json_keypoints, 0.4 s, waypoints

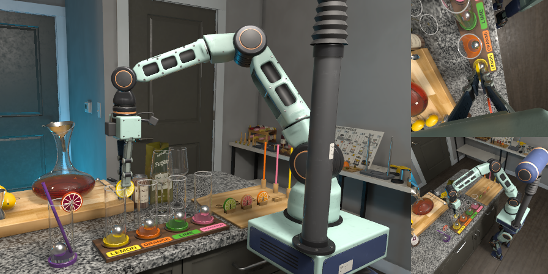R 387 375 1118, 1 1 -100, -100 1 -1, 7. Base. Camera -521 728 1397, 81 -56 -16, -57 -82 2
{"arm": {"points": [386.2, 373.9, 1237.7, 400.2, 375.2, 1117.8, 373.4, 375.4, 1117.6]}, "base": [0.0, 0.0, 0.000]}

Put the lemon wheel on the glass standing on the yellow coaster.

{"arm": {"points": [386.2, 374.0, 1237.7, 407.8, 375.2, 1117.8, 365.9, 375.5, 1117.6]}, "base": [-0.1, 0.0, 0.000]}
